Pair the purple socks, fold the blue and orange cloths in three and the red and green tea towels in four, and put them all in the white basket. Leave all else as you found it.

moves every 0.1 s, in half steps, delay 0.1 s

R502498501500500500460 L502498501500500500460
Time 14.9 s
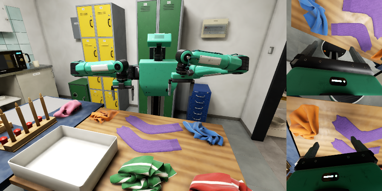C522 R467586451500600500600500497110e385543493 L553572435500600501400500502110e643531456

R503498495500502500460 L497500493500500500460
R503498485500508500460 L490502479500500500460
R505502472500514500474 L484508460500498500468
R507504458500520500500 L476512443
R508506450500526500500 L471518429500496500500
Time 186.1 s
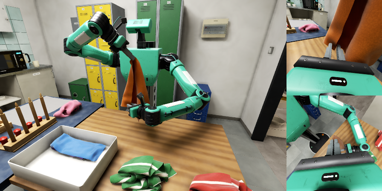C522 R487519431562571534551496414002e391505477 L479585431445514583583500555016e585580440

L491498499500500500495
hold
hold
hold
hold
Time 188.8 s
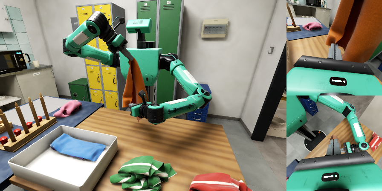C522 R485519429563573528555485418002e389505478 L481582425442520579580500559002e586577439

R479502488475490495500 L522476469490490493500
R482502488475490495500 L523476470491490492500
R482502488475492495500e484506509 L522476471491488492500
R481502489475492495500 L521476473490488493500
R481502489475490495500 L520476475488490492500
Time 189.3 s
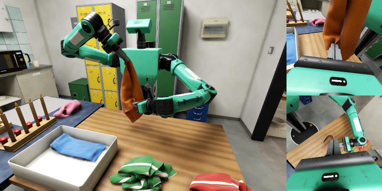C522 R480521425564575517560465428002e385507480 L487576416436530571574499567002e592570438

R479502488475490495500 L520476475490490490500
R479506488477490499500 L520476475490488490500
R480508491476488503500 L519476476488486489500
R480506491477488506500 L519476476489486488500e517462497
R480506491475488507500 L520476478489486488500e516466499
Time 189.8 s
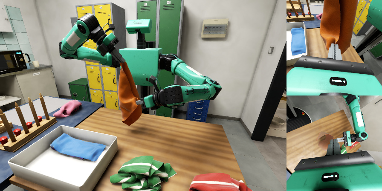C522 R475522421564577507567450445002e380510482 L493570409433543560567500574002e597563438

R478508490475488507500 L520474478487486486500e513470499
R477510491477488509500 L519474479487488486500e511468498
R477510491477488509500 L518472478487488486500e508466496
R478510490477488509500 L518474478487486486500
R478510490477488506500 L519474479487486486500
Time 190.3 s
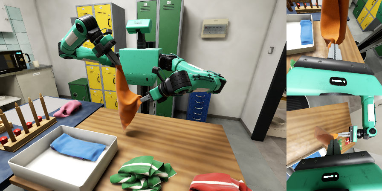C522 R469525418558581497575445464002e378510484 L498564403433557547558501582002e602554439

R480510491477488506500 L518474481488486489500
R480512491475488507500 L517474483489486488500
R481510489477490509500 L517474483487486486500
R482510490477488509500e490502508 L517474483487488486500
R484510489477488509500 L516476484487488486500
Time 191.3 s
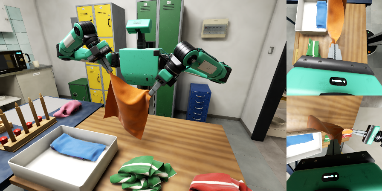C522 R460532410548585478587451505002e372513487 L508552392443581515539510592002e607539440

R485514490485486514500 L516476487484488481500
R485514490485486514500 L515476486483488483500
R486512488486486513500 L515476486481490482500
R489514488486486513500 L514476487481490482500
R489514488487486515500 L514476490482490480500e494470498
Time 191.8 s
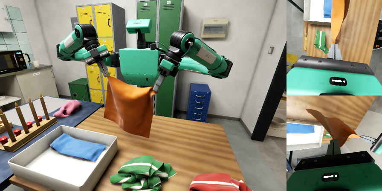C522 R457536407541587473591464522002e373513487 L512546387457590496532519593002e607532440

R488514489487486515500 L514476490484490481500e491466499
R488512489486486513500 L514476490483490483500
R490514490488488511500 L511480491484490484500
R492508490489490509500 L507480493487492486500
R495508494493492507500 L505486496490494490500
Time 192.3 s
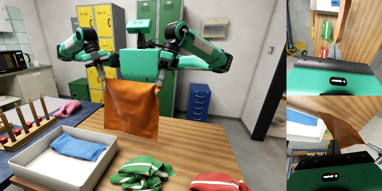C522 R454540403534588467591479537002e373514486 L516541384473594479528528592002e606524440

R495504497495494507500 L506490499493496493500
L502494501495498497500
L501496503
hold
hold
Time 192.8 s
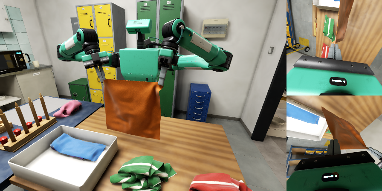C522 R454541402532588466590483540002e373514486 L517540383478594474527531591002e605522440

hold
hold
hold
hold
hold
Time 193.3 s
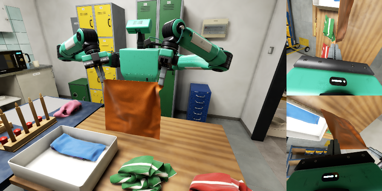C522 R454541402532588466590483540002e373514486 L517540383478594474527531591002e605522440

hold
hold
hold
hold
hold
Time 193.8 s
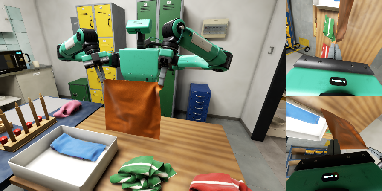C522 R454541402532588466590483540002e373514486 L517540383478594474527531591002e605522440

hold
R499508502498500499500 L498508503
R501518503497500501500 L498518503
R499530504494500501500e494508501 L499532504
R501540506494500501500 L501540506
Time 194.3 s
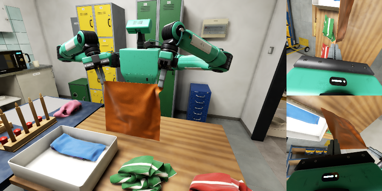C522 R454544402532588465590484541002e373515486 L516542383478594474527531591002e605523440

R500548510494500501500 L502550508
R503552514494500501500 L502554511
R504550519 L505552521
R507548529 L507546529
R509544536 L509544536
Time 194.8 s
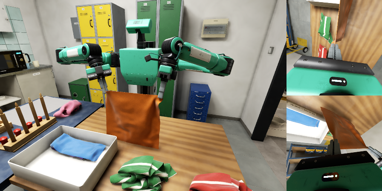C522 R454557405531587461590486541002e369520488 L517556387478594474527531591002e609529441

R510542538 L510542538503500499500
R510542541503500499500 L510542541
R510542541 L510542541503500499500
R510542541504500501500 L512542542504500498500
R512542542506500499500 L512540542e521510515
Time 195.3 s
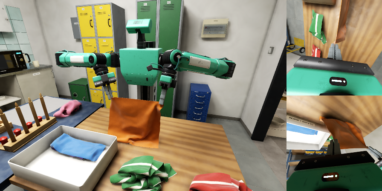C522 R457569415531587462590485541002e366525490 L520568396478595476527530592002e616535446

R511538544 L511538544503500499500e519506515
R511538544504500498500 L511538544503500499500
R513538545 L513538545506500499500
R513538545503498499500 L511538544
R511538547503500499500e494512505 L513538545503500499500
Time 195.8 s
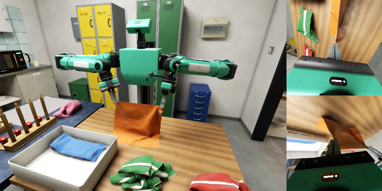C522 R461580426532588465590483540002e363530492 L524579408479596479527526593002e622538450

R511536547506500499500 L513536545504500498500
R511536547508500498500 L513536548507500497500
R513536545509500497500 L511536547509500497500
R513536548512500496500 L513536548512500496500
R513536548513500495500 L513534548515500496500
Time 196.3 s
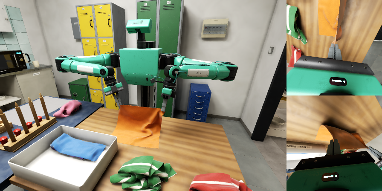C522 R464590438534590471590479539002e362534493 L527589419481597485528520594002e626541455

R514536551513500495500 L514534551515500496500
R514534551512500496500 L514534551512500496500
R514532551512500496500 L514534551512500496500
R515532549512498496500 L513532548512500496500
R511530544512498496500 L512528542512500496500
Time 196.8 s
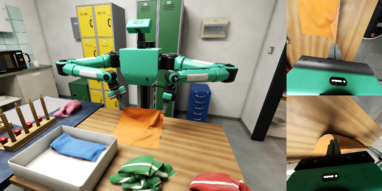C522 R468600450537591482589471536002e361541494 L531599432484599497528508596002e629544458

R508524537509500497500e499510502 L509522536509500497500
R507516529507500497500 L507516529507500497500
R505508521506500499500 L504510522504500498500
R504504512 L504504512504500498500
R501502506
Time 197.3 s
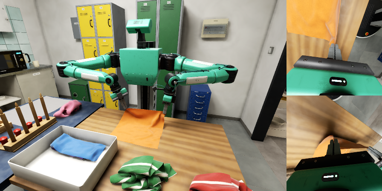C522 R470605458539591489588467534002e361544494 L533604440486599503529501596002e631545460

hold
L499498502
hold
R499498502 L499498502
R497498498503500499500 L496498495501500498500
R495498494504502501500 L494498488504502498500
R492498490507502500500 L488498482506502495500e475498473
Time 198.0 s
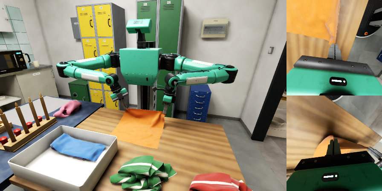C522 R470605458539591490588466534002e362544494 L533604439487599505528499596002e630546460

R492498487510502500500 L487498477510502492500e469494467
R490500483513504499500 L486498471511504491500e466498465
R489500480516504499500 L486498468511504491500
R489500478517502497500 L486500468514502490500
R488502475518500495500 L486502468517502492500
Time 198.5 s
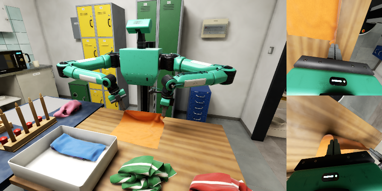C522 R468605453539592498589463528002e363544493 L530604432494599514531489594002e623545452

R488508472518500495500 L486508471519502494500
R486512471516500494500 L486512471518500495500
R486516471515500496500 L488516472518500495500
R488518472515500496500 L488518475517500492500
R490520476518500495500 L490522476517500492500
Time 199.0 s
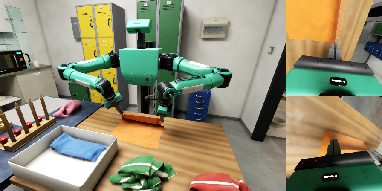C522 R464608445543589513587455521002e365548491 L526607423499595530531471591002e613548444

R490522476515500496500 L490524476516500494500
R491524477512500496500 L492526480515500496500
R494526481512500496500 L492528483512500496500
R494530484512500496500 L493532485512500496500
R495530487509500497500 L493532485512500496500
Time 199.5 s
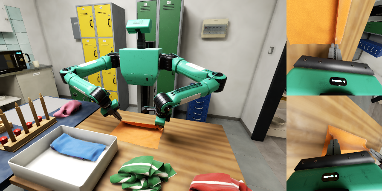C522 R462615438547585526585449514002e371555487 L524615417504589545529456585002e601553438

R495526489508502498500e517516490 L495530489509500497500
R496522495507502497500e514512490 L496524495508500496500
R497516498506500499500 L498518496
R498512499503500499500 L497510498503500499500e483502493
L500504500503500499500
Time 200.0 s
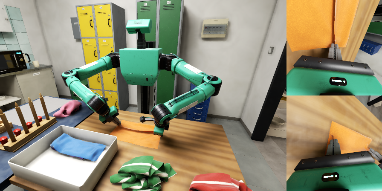C522 R461622436548582532584447510002e373558486 L523622414507585552528448581002e596557436

R499500502500500500500
hold
hold
hold
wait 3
R500496500500500500518 L499494497500500500518
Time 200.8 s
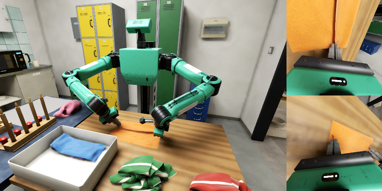C522 R461622436548581532584447510002e373558486 L523622414507585553528447580002e595556436

R498492496 L498490496
R497488493 L496488495
R497490493 L496488495
R499492497
L500496500
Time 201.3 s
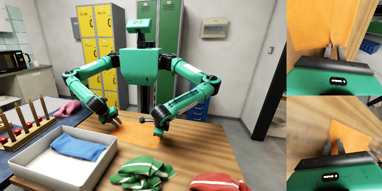C522 R461621434548581532584447509020e374558485 L522621412507585553528447580020e595555435

hold
hold
R492494497499502502512 L498494496497500501512
R486486488497504505500 L496488485493500503500
R479478481493506510500 L491482474489500505500
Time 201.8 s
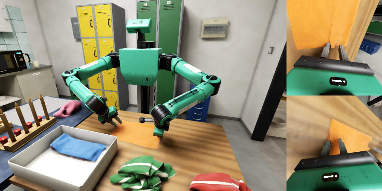C522 R459619433547583531585448509032e373556485 L522620410506586551528449581032e594555435

R477476477492508512500 L490478469485500504500
R479478474495518514500 L490480469486500503500
R485484475500526517500 L491486474486500503500
R491488477503532517500 L493492478487500501500
R496490481506534516500 L494492481488502499500
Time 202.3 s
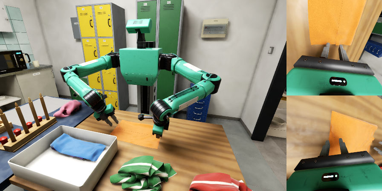C522 R455615426540589521591460494032e373549484 L520616402504591541529460587032e593552434

R494490484507534515500 L493492485488502499500
R495492487507534515500 L492492487490500500500
R495494487507534515500 L494492488490500500500
R497492486507534515500 L495494487488502499500
R496494488509534516500e514474487 L495496489488502499500
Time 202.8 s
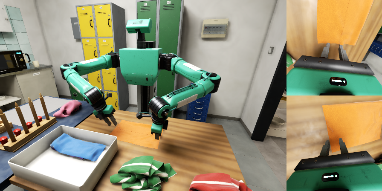C522 R454613421533593515589474462032e375544482 L518614398505595532530469590032e593551434

R495494489509534516500 L494496491490500500500e495490497
R495494489507534515500 L496494492490500500500
R496494492507532515500 L497492491490500500500
R495500494507532515500 L497498493490502500500
R497496491507534515500 L496498492490502500500
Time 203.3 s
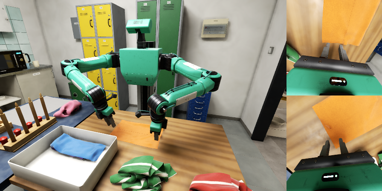C522 R453612418525596513577488438032e378539479 L517614395505597524531476592032e593549433

R497498493507534515500 L496498492490500500500
R497498493507534515500 L497498493490500500500
R497500493504536512500 L496498495492500502500
R498500492502536511500 L496500495493500500500
R497502493500536510500 L496502495494500501500
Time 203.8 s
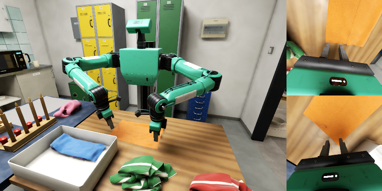C522 R452612416517598511554500416032e382535476 L516614393504599516531484594032e593548434

R497504493500536510500 L496502495
R497506493502536508500 L496504495496500502500
R498506492502536508500 L496504495494500501500
R497508493500538510500 L498506496494500501500
R498508496500538510500 L498506496494500501500
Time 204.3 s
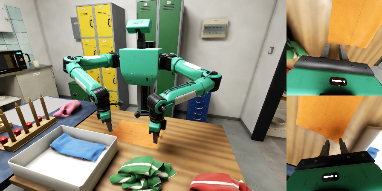C522 R452614413512599508523505403032e385533475 L516615391503599511532488594032e593549434

R498510496500536507500 L498508496
R499512494500536507500 L498508496494500501500
R498514496500536510500 L497510498
R499514497500536510500 L498510499496500502500
R498512499502532508500 L498508499496500502500
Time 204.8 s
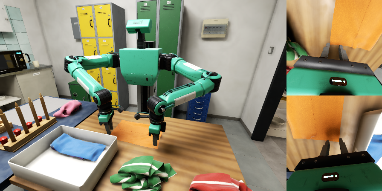C522 R452618411505600505488506401032e388532473 L515618390502600508532492595032e593550434

R498510499501526506500 L498506499
R499508502499518504500 L497506501497500501500
R499506502501514503500 L499504502
hold
hold
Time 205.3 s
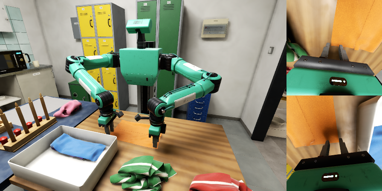C522 R451620411502600505469505405032e391532472 L515620389501600505532494595032e594551434

hold
R499502502 L499502502
R500506500 L499506502
R500512500 L499512502
R501514498 L500516500
R501514498 L500516500
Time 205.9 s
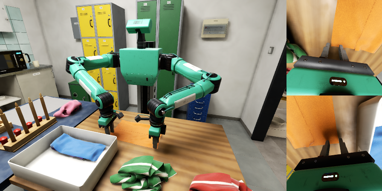C522 R452622410502600505469506405032e391533471 L515622389501600506532494595032e594552434

R502514501 L500512500
R502510501 L499510502
R500508500 L499506502
L499502502
hold
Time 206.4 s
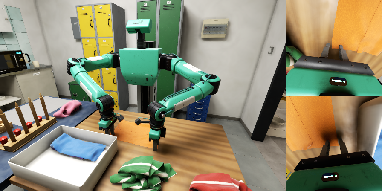C522 R452625410502600505469505405032e392535471 L515626389501600505532495595032e593554434

R499504502500500500500 L499502502
hold
R499504502500500500486 L501502503500500500487
R502504508 L502502508
R504504515 L503502514
R504504515 L503502514500500500497
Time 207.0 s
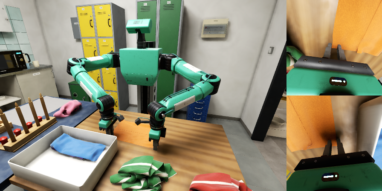C522 R452625410501600504468504405019e392535471 L515626389501600505532495595019e594554435

hold
hold
hold
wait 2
R502504511501500498491 L503502509501500498492
R503504517501500498491 L504502515501500498492
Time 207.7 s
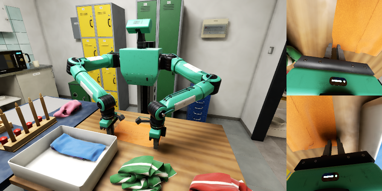C522 R452625411501600504469504405019e392535471 L516626390501600505531495595016e594554435

R503504517503500499494 L503502514500502500493
R502504508502500501495 L501502506500500500495
R499504504500500500495 L501502503
hold
hold
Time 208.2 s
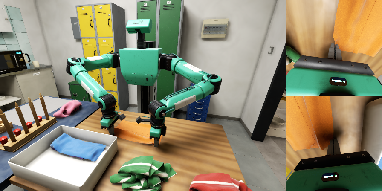C522 R453625413501600505468505405001e391535471 L516626392501600505531495595002e595554435

hold
R498502503500500500533
R498500503
R499494502e503494499
R497490501497500501500 Le497494498
R499486502
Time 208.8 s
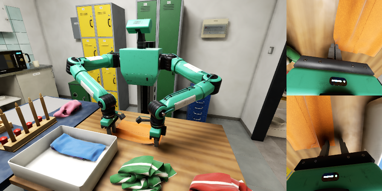C522 R453625413501600504468505405034e391533471 L516626392501600505531495595002e595553435

R499484502497500501500
R501486503497500501500
R499488504497500501500
R499492504
R501494503
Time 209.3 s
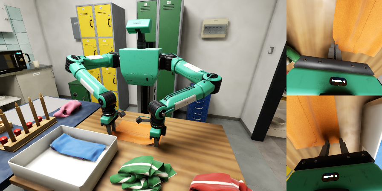C522 R453622413501600502469502405034e390531472 L516626392501600505531495595002e595553435

R501496503
hold
hold
R498500499
R501500496
R503502492
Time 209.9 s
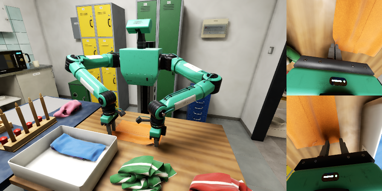C522 R453621413501600502468502405034e390531472 L516626392501600505531495595002e595553435

R502506489
R501510491
R501514496
R501514498
R500512500
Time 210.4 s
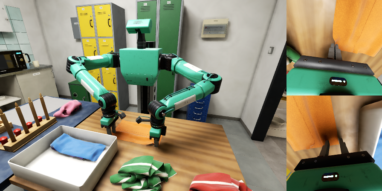C522 R454624411501600502468502405034e393533471 L516626392501600505531495595002e595553435

R499508502
R499504502
R499504502
hold
hold
R499504504499500502489
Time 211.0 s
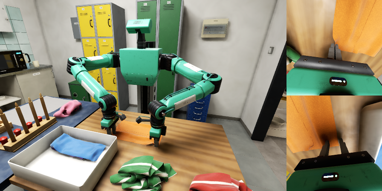C522 R454625411501600502468502405034e393534470 L516626392501600505531495595002e595553435

R500504507
hold
hold
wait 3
R500506507498500499490
R500506510
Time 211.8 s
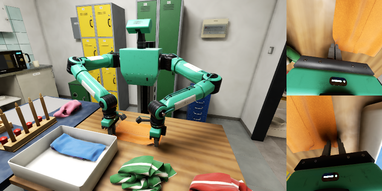C522 R454625411500600501469501405015e393534471 L516626392501600505531495595002e595553435

R500506507500500500500
R499506504500500500497
hold
R498506503500500500503
hold
